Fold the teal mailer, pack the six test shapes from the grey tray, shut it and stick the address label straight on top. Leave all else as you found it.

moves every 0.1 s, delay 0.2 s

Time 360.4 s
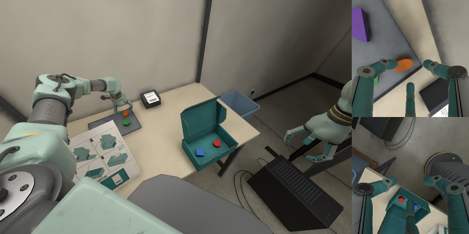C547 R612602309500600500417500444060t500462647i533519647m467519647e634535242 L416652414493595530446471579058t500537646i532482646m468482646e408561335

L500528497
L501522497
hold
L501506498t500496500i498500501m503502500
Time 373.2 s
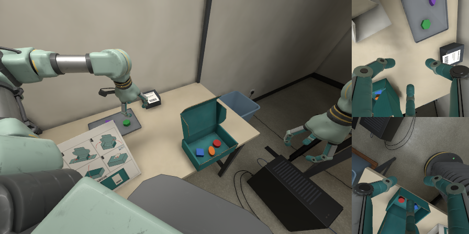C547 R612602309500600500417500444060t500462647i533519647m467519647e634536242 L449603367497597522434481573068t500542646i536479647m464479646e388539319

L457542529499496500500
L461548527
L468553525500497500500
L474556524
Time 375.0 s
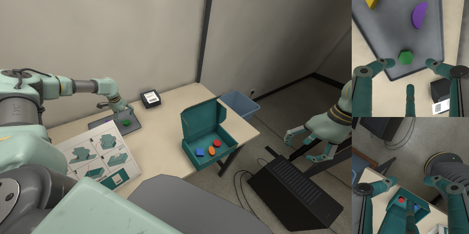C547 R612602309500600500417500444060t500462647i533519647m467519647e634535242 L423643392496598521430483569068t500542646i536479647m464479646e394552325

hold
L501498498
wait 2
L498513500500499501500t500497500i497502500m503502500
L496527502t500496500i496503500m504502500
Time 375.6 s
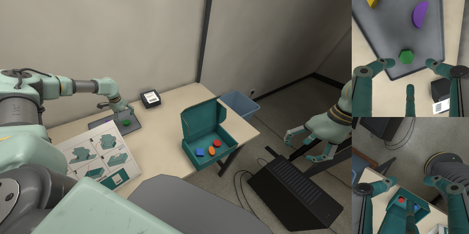C547 R612602309500600500417500444060t500462647i533519647m467519647e634535242 L423643391496598521430483569068t500542646i536479647m464479646e394552325

L495539502499499501500t500496500i496503500m504502500
L496541502t500499500i498501500m502501500
L498536500t500495499i493504498m507504498
L499529499t500498500i497502500m503502500
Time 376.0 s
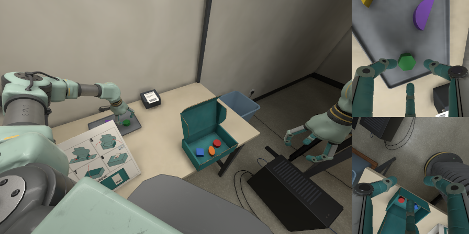C547 R612602309500600500417500444060t500462647i533519647m467519647e634535242 L422654392495598520429483568059t500538646i532481647m467481646e398556328

L500517498t500493499i492505498m508505498
Lt500501501i502499501m498499501
Li503498501
Lt500498501i499500502m501501502
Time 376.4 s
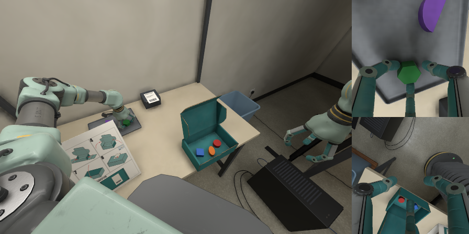C547 R611602309500600500417500444060t500462647i533519647m467519647e634535242 L421662392495598520429483568047t500533646i526485645m473485645e400560330

Lt500495500i498501501
Lt500495500i497501501m504502500
Lt500495500i496501501m505503500
Lt500495500i496501501m505503500
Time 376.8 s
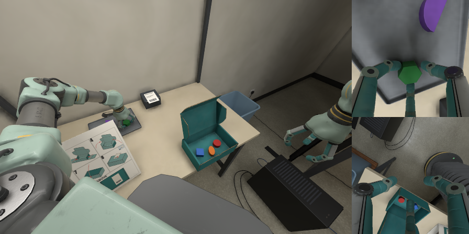C547 R612602309500600500417500444060t500462647i533519647m467519647e634535242 L421662393495598520429483568044t500530647i525486646m473485647e400560330

Lt500495500i496502501m505503500
Lt500497499i497501499m505502498
Lt500493497i491505496m511506495
Lt500488495i484508493m517509492
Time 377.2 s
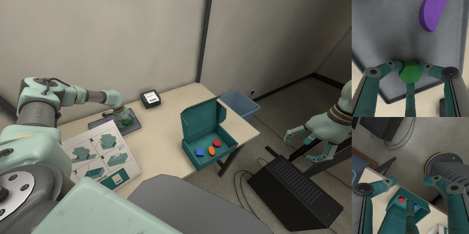C547 R612602309500600500417500444060t500462647i533519647m467519647e634535243 L421661393495598520429483568039t500528647i523487647m476486648e400560330

Lt500487495i483509493m517510492
Li484508493
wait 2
L501477498
L502455496
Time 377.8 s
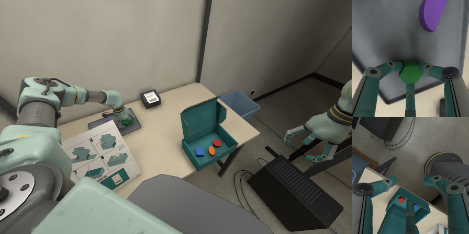C547 R612602309500600500417500444060t500462647i533519647m467519647e634535242 L421662392495598520429483568037t500527646i522488646m477487647e400560330

L504436491501499500500
L507431484
L509431479500498500500
L511432476500498500500
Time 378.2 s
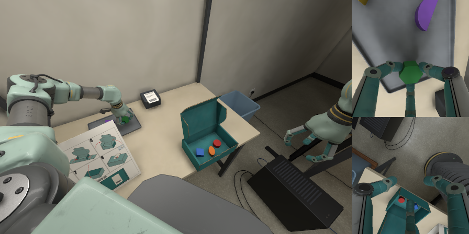C547 R611602309500600500417500444060t500462647i533519647m467519647e634535242 L422649391495598520429482568037t500527646i522488646m477487647e393553325

L514434476499497500500
L518435477
L524437477499498500500
L530440476500498500500
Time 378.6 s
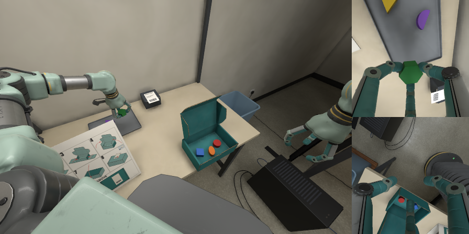C547 R612602309500600500417500444060t500462647i533519647m467519647e634535242 L426627384495598520427482566037t500527646i522488646m477487647e386547318

L537445473500498500500
L542451471499497501500
L549464467
L553478464499498501500
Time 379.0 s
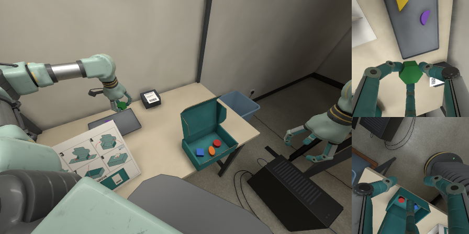C547 R612602309500600500417500444060t500462647i533519647m467519647e634535242 L435608376494598521425482564037t500527646i522488646m477487647e386543318

L557491461499498500500e527480523
L558500460500498500500e533479526
L558505459500497500500
L557509459
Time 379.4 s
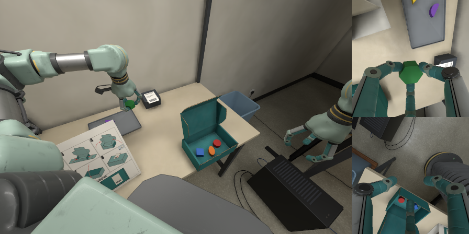C547 R612602309500600500417500444060t500462647i533519647m467519647e634535242 L452602365493598520424482562037t500527646i522488646m477487647e394536324

L557510459499498499500
L557511460499498499500
L557511460499498499500
L557510460500498500500
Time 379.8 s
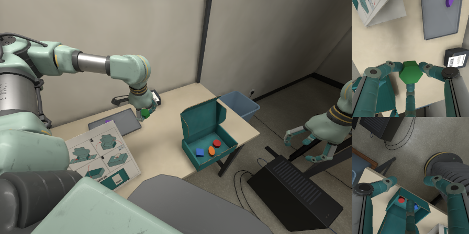C547 R612602309500600500417500444060t500462647i533519647m467519647e634536242 L471605352492598520422482560037t500527646i522488646m477487647e409531334

L557510459500498500500
L557510459500497500500
L557511460
L556512460500498499500
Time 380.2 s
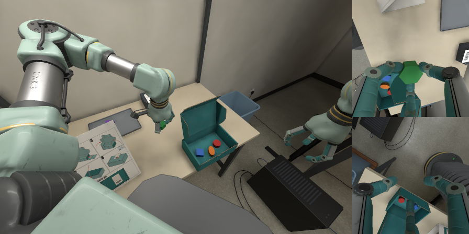C547 R611602309500600500417500444060t500462647i533519647m467519647e634536242 L489609339492598520421481558037t500527646i522488646m477487647e433527342

L556513461500498499500
L554517461500498499500
L548528466499498499500
L541539474500498499500
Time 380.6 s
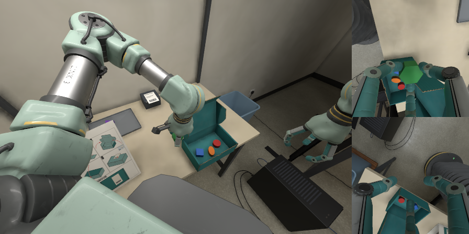C547 R611602309500600500417500444060t500462647i533519647m467519647e634536242 L507613326491598520419481556037t500527646i522488646m477487647e459526343

L535546492500498499500
L532545511500498499500
L532535532500498499500
L531525544500498499500
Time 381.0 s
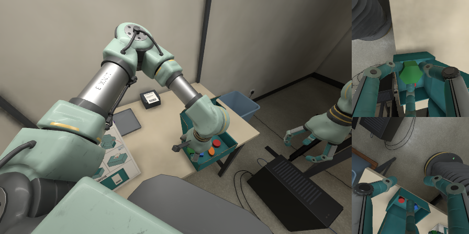C547 R611602309500600500417500444060t500462647i533519647m467519647e633536243 L521626319491598519418482554037t500527646i522488646m477487647e476536343

L526526547500498499500
L518535540
L509547526
L503552513
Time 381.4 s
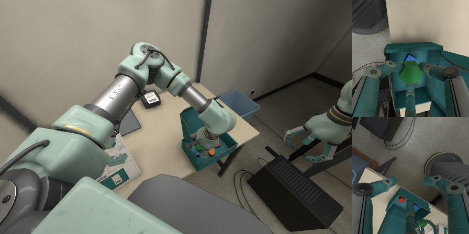C547 R611602309500600500417500444060t500462647i533519647m467519647e634536242 L531636332491598518417482552037t500527646i522488646m477487647e479547343

L499547504
L498538500
L498525500
L498516499
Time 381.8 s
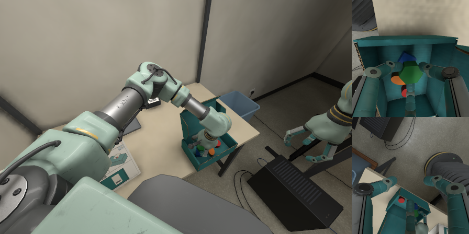C547 R611602309500600500417500444060t500462647i533519647m467519647e634535242 L533652337490598518416482552037t500527646i522488646m477487647e480560342

hold
L498503499
Lm517508493
hold
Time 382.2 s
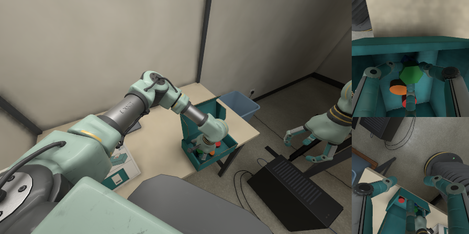C547 R611602309500600500417500444060t500462647i533519647m467519647e634536242 L533657338491598519416482552037t500527646i522488646m476487646e480563342

hold
L499499500
hold
hold
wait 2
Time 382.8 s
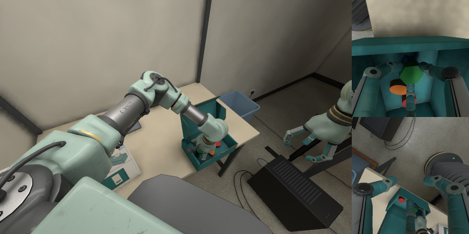C547 R611602309500600500417500444060t500462647i533519647m467519647e634536242 L533657338491598519416482552037t500527646i522488646m477487646e480563342

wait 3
Lt500491497i489506496m512506496
L498499499t500497499i497502499m504502499
Lt500501500i501500500m499500500
Lt500502500i502499500m498499500
Lt500503500i503498500m497498500
Lt500503500
hold
Li502498500m499499500
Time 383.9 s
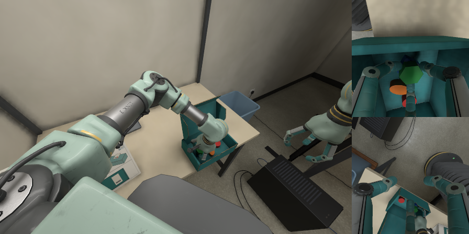C547 R611602309500600500417500444060t500462647i533519647m467519647e634536242 L533657338491598519416482552043t500530647i525486646m474485647e480563342

L499494499t500501500
L499476499
L499456499
L499439497500499500500i501499501
